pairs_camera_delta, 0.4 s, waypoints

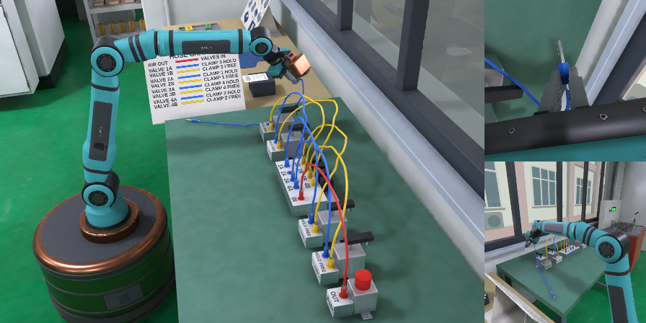R 207 -320 1913, 63 51 58, 49 -84 20, 11. Base. Camera 1001, -7 -83 -55

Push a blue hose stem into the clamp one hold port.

position x=-60 y=+23 z=-36 rotation rx=-16.7 ry=-7.7 rz=-24.6 grip=-11 | base forward=+0 left=+1 turn_left=+0.0
